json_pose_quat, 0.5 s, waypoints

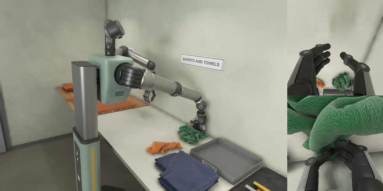R 725 -223 20, 12 -1 -99, 8 100 0, 2, tips 0 -9 143, 23 12 145, 0 11 146, -23 11 146. L 524 198 192, 1 1 -100, 100 0 1, 25, tips 0 23 145, 23 -21 146, 0 -20 147, -23 -21 147. Base. Camera -425 -1058 722, 55 78 -30, 83 -56 5
{"right": {"position": [0.725, -0.223, 0.020], "rotation": [0.059, 0.041, 0.997, -0.001], "gripper": 0.002, "thumb": [0.000, -0.009, 0.143], "index": [0.023, 0.012, 0.145], "middle": [0.000, 0.011, 0.146], "ring": [-0.023, 0.011, 0.146]}, "left": {"position": [0.524, 0.198, 0.192], "rotation": [0.000, 0.709, 0.705, 0.006], "gripper": 0.025, "thumb": [0.000, 0.023, 0.145], "index": [0.023, -0.021, 0.146], "middle": [0.000, -0.020, 0.147], "ring": [-0.023, -0.021, 0.147]}, "base": [0.000, 0.000, 0.000]}

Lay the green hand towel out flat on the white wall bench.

{"right": {"position": [0.725, -0.225, 0.016], "rotation": [0.060, 0.041, 0.997, -0.003], "gripper": 0.000, "thumb": [0.000, 0.005, 0.137], "index": [0.023, 0.004, 0.144], "middle": [0.000, 0.002, 0.143], "ring": [-0.023, 0.003, 0.143]}, "left": {"position": [0.524, 0.197, 0.191], "gripper": 0.026, "thumb": [0.000, 0.022, 0.146], "index": [0.023, -0.021, 0.147], "middle": [0.000, -0.021, 0.147]}}
